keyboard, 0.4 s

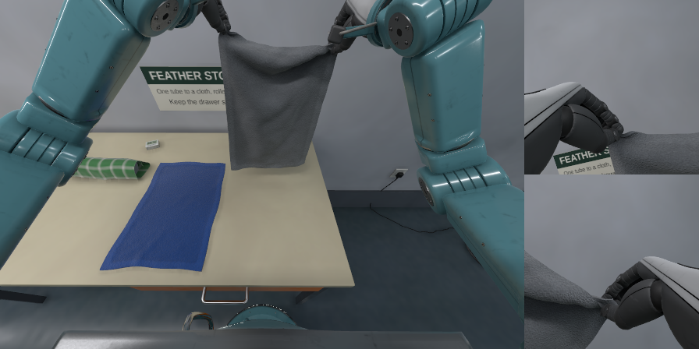R 161 105 467, -10 76 64, 9 -63 77, 0, tips 14 43 122, 21 58 126, 4 56 124. L -78 72 470, 33 69 64, 27 58 -77, 0, tips 12 -47 121, 21 -50 124, 5 -56 125. Base. Head 0 49. Camera 1373, 0 75 66, 100 0 0

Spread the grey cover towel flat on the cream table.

-
